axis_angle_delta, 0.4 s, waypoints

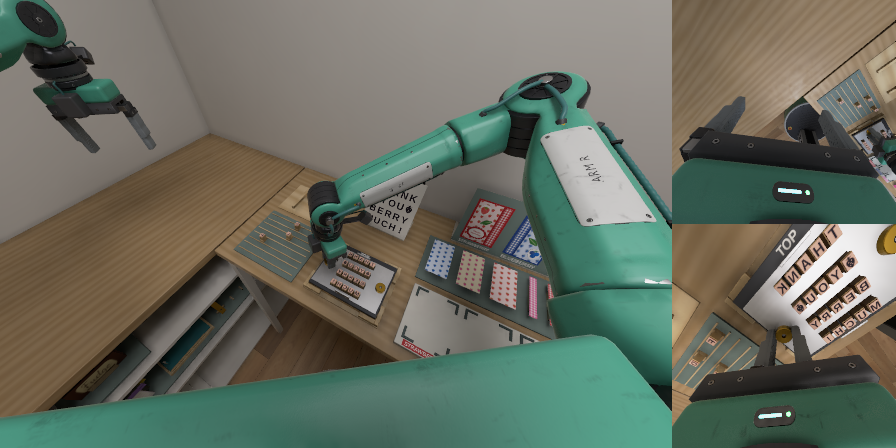R 453 -27 41, 0 0 -100, -95 -32 0, 23. L 644 413 298, 0 0 -100, 0 -100 0, 110. Camera 132 -8 563, 65 -8 -76, -12 -99 0

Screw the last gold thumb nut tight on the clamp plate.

right position: 0.0 0.0 0.0; rotation: -0.11 -0.02 -0.99 2.9; gripper: 1.3
left position: 0.0 0.0 0.0; rotation: 0.90 -0.43 0.04 0.1
